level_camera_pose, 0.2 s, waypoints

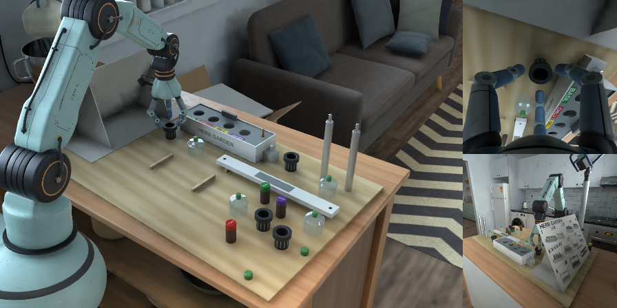R -201 814 1460, 0 100 1, 83 -1 56, 56, tips 0 -36 146, 32 18 147, -31 18 146. Base. Camera 889, 0 54 84, 100 0 0
R450703615500600501583499556056t500500500i500500500m500500500 B500500500

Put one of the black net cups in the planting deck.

R450705615500600501582499557056
